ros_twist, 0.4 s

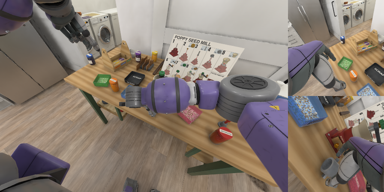R 440 68 49, 0 -38 -92, 100 4 -2, 47, tips 15 4 125, 15 89 126, 6 43 74, -10 41 66. L 428 329 357, 32 -13 -94, -36 -93 0, 44, tips 15 -6 124, 15 -87 125, 6 -44 74, -10 -40 66. Base. Head 18 49. Camera 138 25 501, 62 21 -76, 31 -95 0

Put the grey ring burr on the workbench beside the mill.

right_twist: {linear: {x: 0.000, y: 0.012, z: -0.002}, angular: {x: -0.64, y: -0.08, z: 0.05}}
right_gripper: {position: 0.047}
right_thumb: {thumb_x: 0.000, thumb_y: 0.000, thumb_z: 0.000}
right_index: {index_x: 0.000, index_y: 0.000, index_z: 0.000}
right_middle: {middle_x: 0.000, middle_y: 0.000, middle_z: 0.000}
right_ring: {ring_x: 0.000, ring_y: 0.000, ring_z: 0.000}
left_twist: {linear: {x: 0.000, y: 0.000, z: 0.000}, angular: {x: 0.00, y: 0.00, z: 0.00}}
left_gripper: {position: 0.045}
left_thumb: {thumb_x: 0.000, thumb_y: 0.000, thumb_z: 0.000}
left_index: {index_x: 0.000, index_y: 0.000, index_z: 0.000}
left_middle: {middle_x: 0.000, middle_y: 0.000, middle_z: 0.000}
left_ring: {ring_x: 0.000, ring_y: 0.000, ring_z: 0.000}
cmd_vel: {linear: {x: 0.000, y: 0.000}, angular: {z: 0.000}}
head: {pan: 0.00, tilt: 0.00}
